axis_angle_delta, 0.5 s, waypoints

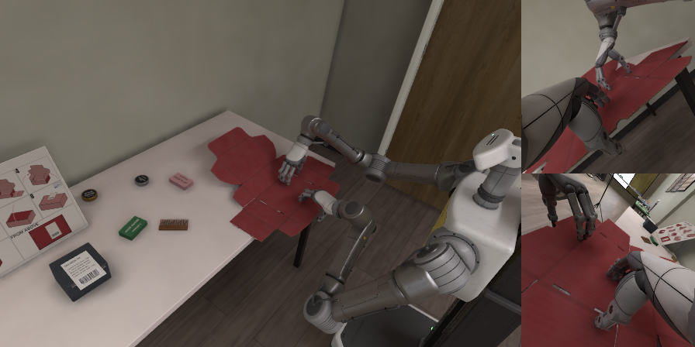R 694 -82 797, 1 0 -100, 4 100 0, 82, tips 11 1 134, 25 100 135, 6 99 134, -11 101 131. L 537 20 787, 43 -11 -90, -87 22 -44, 83, tips 11 -1 134, 25 -101 135, 6 -101 135, -11 -101 131. Base. Camera 182 1006 1748, 41 -66 -62, -81 -59 9

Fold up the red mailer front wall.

right position: -0.1 -0.2 -1.3; rotation: -0.45 0.89 0.11 1.0; gripper: 8.4; thumb: 0.0 0.0 0.0; index: 0.1 0.1 0.0; middle: 0.2 0.5 0.2; ring: 0.0 0.0 0.0
left position: 0.3 0.0 -0.2; rotation: 0.65 0.74 0.19 0.3; gripper: 8.3; thumb: 0.0 0.0 0.0; index: 0.0 0.0 0.0; middle: 0.0 0.0 0.0; ring: 0.0 0.0 0.0
base: 0.0 0.0 0.0
